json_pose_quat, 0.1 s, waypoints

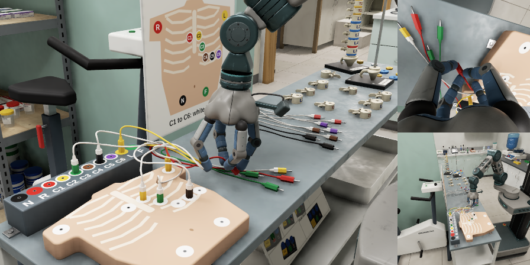R 476 17 72, 4 7 -100, 52 85 8, 54, tips 0 -32 163, 10 0 153, 0 41 158, -10 0 154. Base. Camera 35 651 459, 58 -72 -39, -78 -63 0
{"arm": {"position": [0.476, 0.017, 0.072], "rotation": [0.011, 0.270, 0.962, 0.038], "gripper": 0.054, "thumb": [0.000, -0.032, 0.163], "index": [0.010, 0.000, 0.153], "middle": [0.000, 0.041, 0.158], "ring": [-0.010, 0.000, 0.154]}, "base": [0.000, 0.000, 0.000]}

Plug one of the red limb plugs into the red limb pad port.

{"arm": {"position": [0.476, 0.017, 0.077], "gripper": 0.050, "thumb": [0.000, -0.026, 0.163], "index": [0.000, 0.000, 0.148], "middle": [0.000, 0.041, 0.157], "ring": [0.000, 0.000, 0.148]}}
